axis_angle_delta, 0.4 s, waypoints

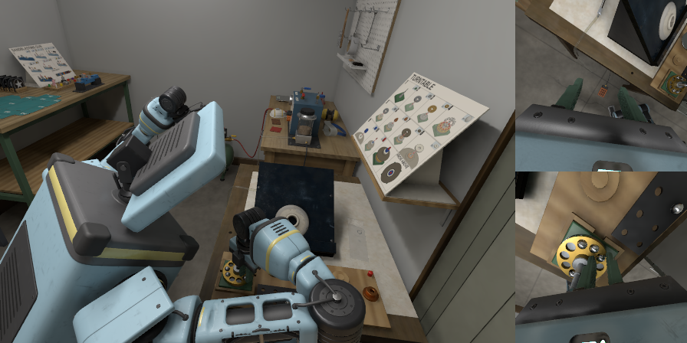R 393 -151 58, 0 0 -100, 7 -100 0, 19. L 484 272 280, 38 -19 -91, -42 -91 1, 65. Base. Camera 26 -569 756, 58 64 -51, 77 -63 8

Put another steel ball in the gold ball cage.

right position: 0.9 -2.1 3.9; rotation: 0.39 0.49 0.78 0.7; gripper: 2.2
left position: 0.0 0.0 0.0; rotation: -0.78 -0.62 -0.07 0.2
base: 0.0 0.0 0.0
